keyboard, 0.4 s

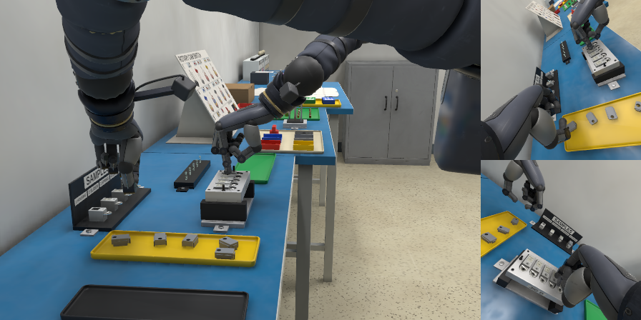R -25 253 898, -19 98 -2, -97 -18 13, 0, tips 21 44 80, 17 47 124, 6 43 74, -10 40 66, -22 39 60. L -172 241 729, 0 100 0, 13 0 -99, 10, tips 18 -29 107, 17 -65 108, 6 -44 74, -10 -41 66, -21 -39 59. Base. Camera 331, 0 26 97, 100 1 0

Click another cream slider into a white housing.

R> a2 r6 s19 index 0 0 -1
